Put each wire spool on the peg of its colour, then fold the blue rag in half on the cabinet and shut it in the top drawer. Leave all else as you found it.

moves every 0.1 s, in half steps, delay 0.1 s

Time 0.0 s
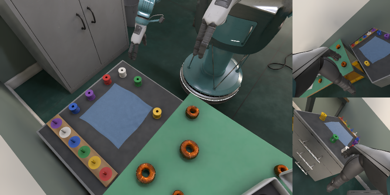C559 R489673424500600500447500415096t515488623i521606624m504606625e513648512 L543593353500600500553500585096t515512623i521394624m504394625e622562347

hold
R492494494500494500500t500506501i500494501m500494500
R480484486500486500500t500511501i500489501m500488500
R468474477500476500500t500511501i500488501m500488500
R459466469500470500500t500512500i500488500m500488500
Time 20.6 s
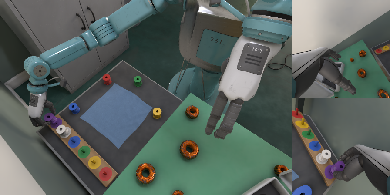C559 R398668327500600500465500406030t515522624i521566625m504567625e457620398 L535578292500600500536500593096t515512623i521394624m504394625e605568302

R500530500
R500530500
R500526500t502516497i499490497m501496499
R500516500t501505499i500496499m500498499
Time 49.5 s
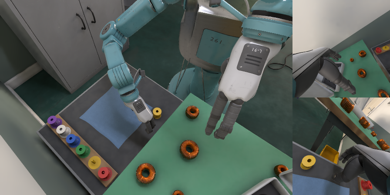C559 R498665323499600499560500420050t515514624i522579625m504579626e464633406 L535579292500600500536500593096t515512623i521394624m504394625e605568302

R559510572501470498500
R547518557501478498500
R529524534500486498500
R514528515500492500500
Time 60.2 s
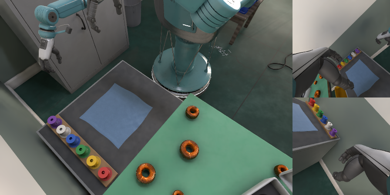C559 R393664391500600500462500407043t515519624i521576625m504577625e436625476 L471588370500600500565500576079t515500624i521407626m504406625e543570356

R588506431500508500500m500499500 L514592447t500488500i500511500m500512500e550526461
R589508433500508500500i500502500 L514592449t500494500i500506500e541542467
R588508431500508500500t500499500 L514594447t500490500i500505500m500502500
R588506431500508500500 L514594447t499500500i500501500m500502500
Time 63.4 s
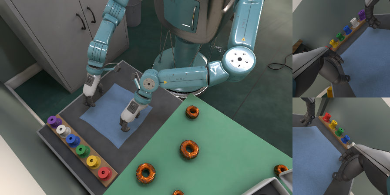C559 R442677353500600500449500414044t515518625i521576625m504576625e460633447 L482677325500600499566501575046t515484624i521423625m504423625e571611345

R501536498 L500536500
R500530500 L500530500
R500522500 L502524500
R500512500
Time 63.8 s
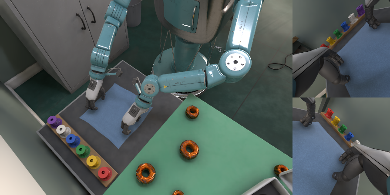C559 R442684353500600499449499414044t515518625i521576625m504576625e462635447 L483684325499600499566502575046t515484624i521423625m504423625e570616347

hold
L500506500
R500506502
hold
Rt501503500i500498500m500498500 Lt501497500i500503500m500502500
R498506500t501505500i500495500m500495500 Lt501495500i500505500m500505500
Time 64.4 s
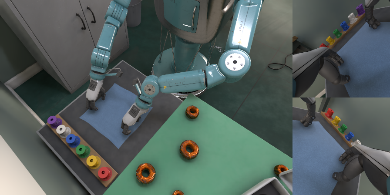C559 R442684353500600499449499414044t515518624i521576625m504576625e463635447 L482684325499600499566502575046t515484624i521423625m504423625e570616347

R498506500500498502500 L500506500500502500500i500505500
R498506499t500505500i500496500m500495500 Li500505500m500505500
Rt500501500i500496500m500495500 Lt501495500i500505500m500505500
R498506499i500496500m500495500 Li500505500
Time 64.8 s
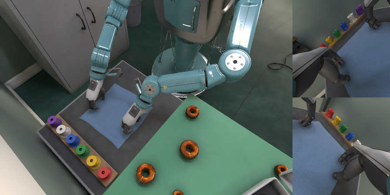C559 R442684353499600499449499414038t515518625i521571625m505570625e463635447 L483684325499600499566501575039t515483624i521429625m504429625e570616347

R498506499i500496500m500495500 L500506498t501499500i500505500m500505500
R498506499i500496500m500495500 Li500505500m500505500
R498506499i500496500m500495500 Li500505500m500505500
R498506499i500496500m500495500 L500506498i500506500m500505500
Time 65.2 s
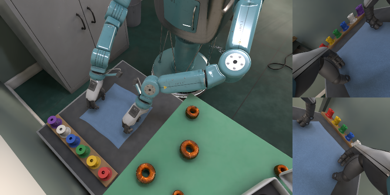C559 R442684353499600499449499414034t515516625i521566625m505564625e463635446 L482684325499600499566501575033t515483625i521435626m504435625e570616347

R498506499i500496500m500495500 Li500506500m500505500
R498506499i500496500m500495500 L500506498i500506500m500505500
R498506499i500496500m500495500 Li500507500m500505500
R498506499i500495500m500495500 Li500507499m500505500
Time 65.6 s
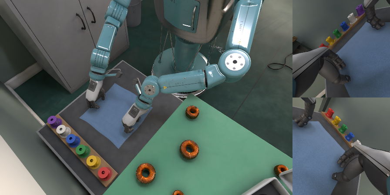C559 R442684352499600499449499414029t515515625i521561625m505558625e463634446 L482684325499600499566501575029t515484625i521440626m504441625e570616347

R498506499i500495500m500495500 Li500509499m500505500
Ri500495500m500495500 Li500504499m500505500
Ri500494500m500495500 Lm500505500
Ri500494500m500495500 Lm500505500
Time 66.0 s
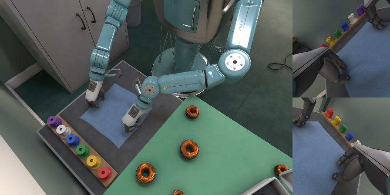C559 R442684352499600499449499414025t515515625i521557626m505552626e463634446 L482684324498600499566502575022t515482625i521444627m504447625e570616347

Ri500493499m500495499 Lm500505500
Ri500492498 Lt500493500i500504499m500501500
Rt500510499i499494498m500499499 Lt500487498i499508497m500502498
Rt501516498i499493498m500498499 Lt501481497i499511496m500505497
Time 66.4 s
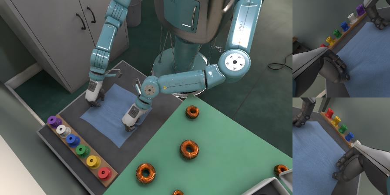C559 R442684352499600499449499414015t515518625i521549625m505547625e463634446 L482684324498600499566502575016t515480625i521447625m504450626e570616347

R498506500t502521496i499492496m500496498 Lt501481496i499511496m500506497
Rt502521496i499491497m500495498
Ri499494497 Lt501489497i499506498m500504499
Rt501510497i500495498 Lt501488497i499507498
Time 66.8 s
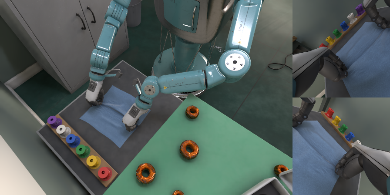C559 R442684352499600499449499414000t516533623i520542622m504543623e463634446 L482684325499600499566501575000t515469623i521455623m504455623e570616347

Rt501510497
Rt501510497 Lt501487497i499508497m501502500
Rt501511497 Li499508496
R498498500 L500498500t501486496
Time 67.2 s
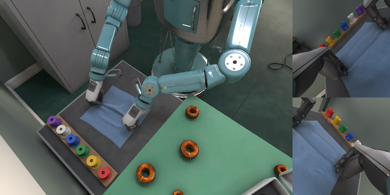C559 R442684352499600499449499414000t515534623i522542622m504542623e463634446 L482684325499600499566502575000t515468623i520456623m504457623e570616347

R500484502i497496498 L500486500e501486494
R503474503 L499474502
R505472503 L500470502
R505480503i499493496 L501478504
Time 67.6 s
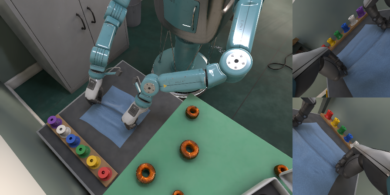C559 R442681352499600499449499414000t514536622i520544623m504543623e462634447 L482681325499600499566502575000t515467623i520454624m505456624e570614346

R502488501
L498496500
Ri500496498m500503499
L500500500
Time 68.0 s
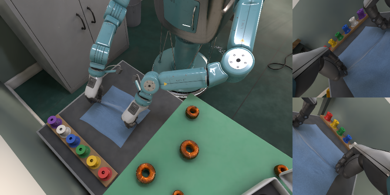C559 R443679353499600499449499414000t514536622i521544623m504543623e462634447 L482679325499600499566502575000t515467623i520454624m505456624e571613346

Rt502508498i499497499m500502500
Rt501498501i499502501m500503502
Rt501495501i500503501m500503502
hold
Rt501499500i500501500
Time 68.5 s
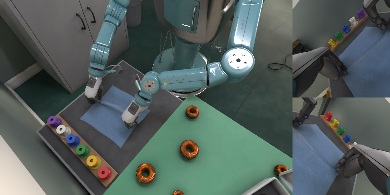C559 R443679353499600499449499414000t514535623i521547624m504548624e462634447 L482679325499600499566502575000t515467623i520454624m505456624e571613346

Rt501507498i499495498m500498499
Rt500499501i500502501m500502501
Rt500502502
hold
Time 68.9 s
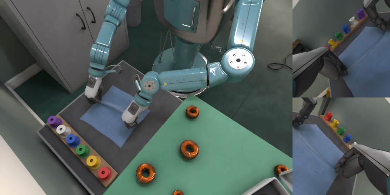C559 R443679353499600499449499414000t515535623i521547624m504548624e462634447 L482679325499600499566502575000t515467623i520454624m505456624e571613346

Ri500505500m500507500
R500500502t500496500i500512500m500512500
R501498506500502498500t500490500i500518501m500514500
Rt500486500i500519500m500516500
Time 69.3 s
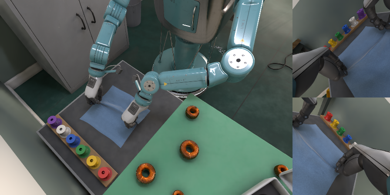C559 R443679353499600499449499414004t515535625i521554625m504556625e461634447 L482679325499600499566502575000t515467623i520454624m505456624e571613346

R501502504502502500500m500512500
R500510502
R500518500
R500524500
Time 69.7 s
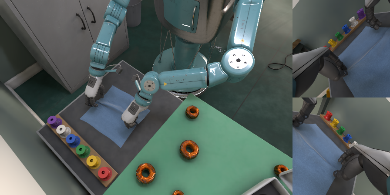C559 R443679354500600500448499414035t515522625i521572625m504572625e462635448 L482679325499600499566502575000t515467623i520454624m505456624e571613346

R500522500
R500518500
R500516500e496498501
hold
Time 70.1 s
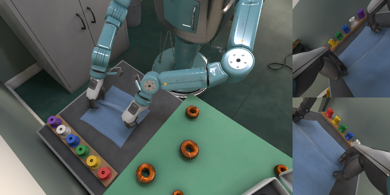C559 R443684354500600500448500414036t515522625i521572625m504573625e463636447 L482679325499600499566502575000t515467623i520454624m505456624e571613346

L500502498
hold
hold
R500506500500498500500t501503500i500499500m500499500 L500500500
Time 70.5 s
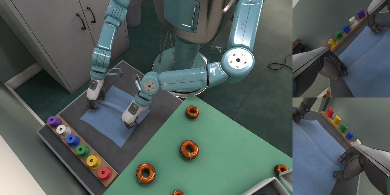C559 R443684354500600500448500414036t515521625i521572625m504573625e462635447 L482679325499600499566502575000t515467623i520454624m505456624e571613346

Rt501506500i500495500m500495500
hold
Rt501502499i500495500m500495500
Ri500495500m500495500
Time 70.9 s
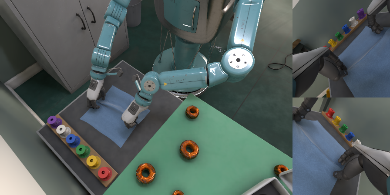C559 R443684354500600500449500414031t514522625i521568625m504568625e462635447 L482679325499600499566502575000t515467623i520454624m505456624e571613346

Ri500495500m500495500
R498506500t501501500i500495500m500495500 L500500500
Ri500494500m500495500
Ri500494500m500495500
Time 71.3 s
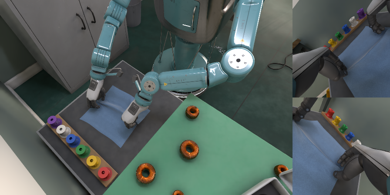C559 R443684353499600499449499414026t515522624i521564626m504562625e462635447 L482679325499600499566502575000t515467623i520454624m505456624e571613346

Ri500493499m500495500
Ri500498499m500495500
Rm500495500
Rm500495500
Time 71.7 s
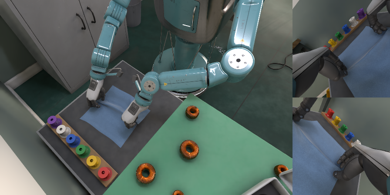C559 R443684353499600499449499414022t515522624i521562626m504556625e462635447 L482679325499600499566502575000t515467623i520454624m505456624e571613346

R500506502m500495500
Ri500499500m500494500
Rt500505500i500497500m500498499
Rt501512498i500493498m500497498
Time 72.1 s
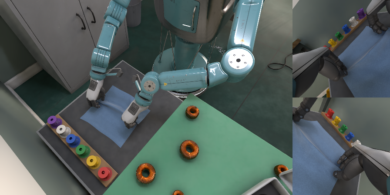C559 R443684353499600499449499414020t515522624i521561626m504552626e462635447 L482679325499600499566502575000t515467623i520454624m505456624e571613346

Rt501518496i499490497m500495497
Rt501518496i499490497m500494498
hold
Rt500508498i500495499m500496499
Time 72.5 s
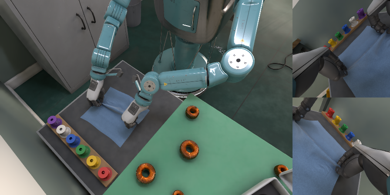C559 R443684353500600500449499414000t516536622i520552623m504548624e462635447 L482679325499600499566502575000t515467623i520454624m505456624e571613346

Rm500495498
Rt501509497i500494498
R500488502t501510497i500493498m501494498 L500496500
R500470502 L500488498
R500450498t501511497 L497476497500502500500
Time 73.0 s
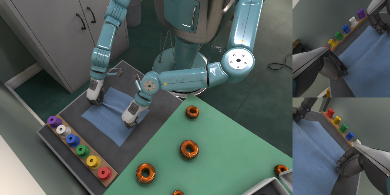C559 R443683354500600500449500414000t516536623i521551624m504547624e462635447 L482678325499600499566501575000t515467623i520454624m505456624e571613346

R499440496t500512496i499493497m501495498 L492466494
R494428493 L487448489501502498500
R492418492500502500500i499492497 L482428484501502498500
R490414492500504500500 L479418482502504500500e486456491
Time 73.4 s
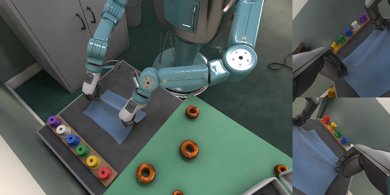C559 R442669353500600500449499414000t516536623i521551624m505546625e459632447 L480669323500600500567501574000t515467623i520454624m505456624e570609344

R490418492 L479420482500504500500e484454494
R492434492502502500500t500513496 L482436486500504500500
R494456493 L487456491
R497478497 L495478495
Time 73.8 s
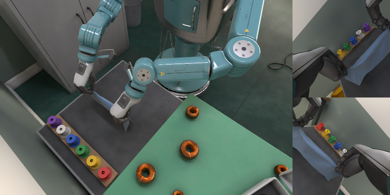C559 R440654351500600500447500415000t516536623i522550624m505546625e457625443 L476654320500600500570500572000t515467623i520454624m505456624e567601343

L497490497
R498496500
L500500500
hold
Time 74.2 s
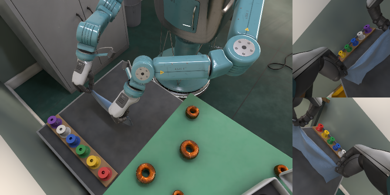C559 R440652351500600501447500415000t516536624i522550625m505546625e457623442 L476652320500600500570500572000t515467623i520454624m505456624e566599343

R500502500
hold
hold
hold
